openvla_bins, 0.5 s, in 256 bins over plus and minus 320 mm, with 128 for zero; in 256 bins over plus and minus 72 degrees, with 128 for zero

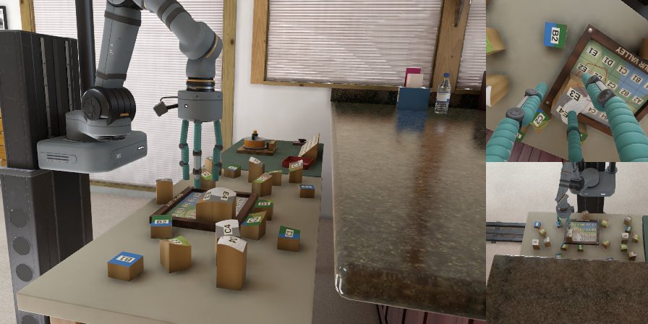R -101 36 863, -4 97 23, -86 -15 49, 65. Base. Camera 361, 4 -97 -23

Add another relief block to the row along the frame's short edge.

126 135 98 125 215 149 132 128 128 128
